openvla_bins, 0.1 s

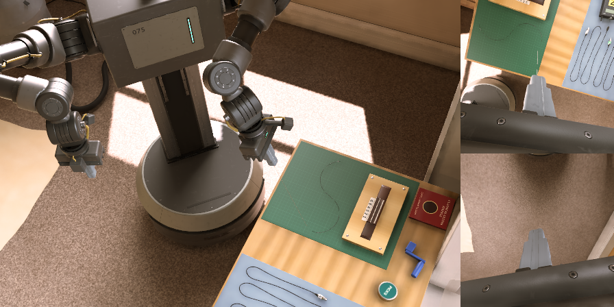R -371 51 1543, 9 54 84, 99 -2 -10, 0. L 104 17 1442, 38 59 71, -38 80 -46, 0. Camera 2315, -10 -54 -84

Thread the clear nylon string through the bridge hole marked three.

128 128 128 128 128 128 1 128 128 128 128 128 128 0
